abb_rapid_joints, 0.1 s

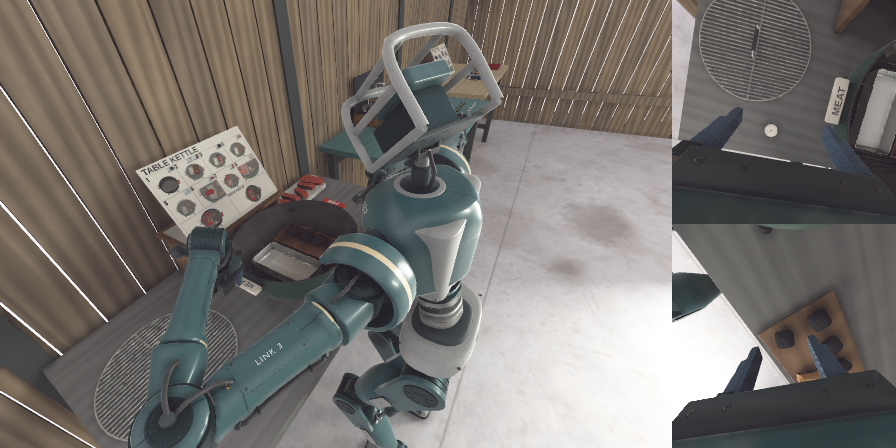R joints 85 87 -106 138 -107 78 -19, 271 -322 146, -1 -3 -100, 96 -29 0, 64. L joints 100 78 -89 130 -95 87 -128, 390 304 301, 30 0 -95, -1 -100 0, 110. Torso joints 386. Base. Camera -122 529 856, 45 -65 -61, -85 -52 -7
T_ROB_R: MoveAbsJ [84.9,86.9,-106.5,138.4,-107.3,77.9,-19.3], vmax, fine, tool0;
T_ROB_R: g_MoveTo 64.0;
T_ROB_L: MoveAbsJ [100.5,78.3,-88.5,130.3,-94.7,86.7,-128.4], vmax, fine, tool0;
T_ROB_L: g_MoveTo 110.0;
Set_torso [385.6];
Set_base [0.0,0.0,0.0];

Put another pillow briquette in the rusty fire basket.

T_ROB_R: MoveAbsJ [79.5,91.3,-109.9,134.9,-112.4,69.7,-23.0], vmax, fine, tool0;
T_ROB_L: MoveAbsJ [100.4,78.2,-88.5,130.2,-94.7,86.7,-128.4], vmax, fine, tool0;
Set_base [0.0,-0.1,0.0];
